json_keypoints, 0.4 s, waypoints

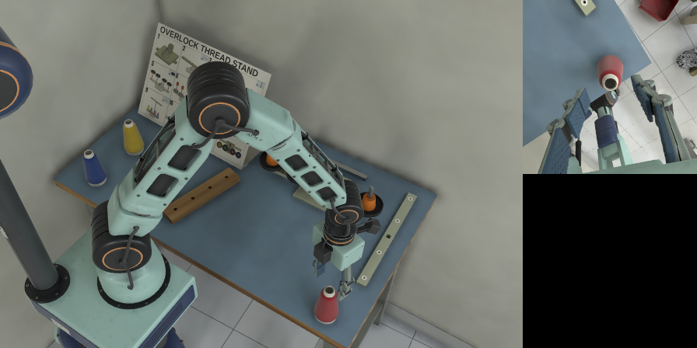R 307 -316 918, 0 1 -100, -33 -94 0, 64. Base. Camera -353 -582 2083, 54 37 -75, 56 -83 -1
{"arm": {"points": [307.2, -316.4, 1037.9, 320.6, -275.8, 918.1, 292.6, -355.5, 917.7]}, "base": [0.0, 0.0, 0.000]}

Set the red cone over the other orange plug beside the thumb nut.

{"arm": {"points": [308.2, -317.9, 983.0, 321.6, -277.3, 863.2, 293.7, -357.1, 862.9]}, "base": [0.1, 0.0, 0.000]}
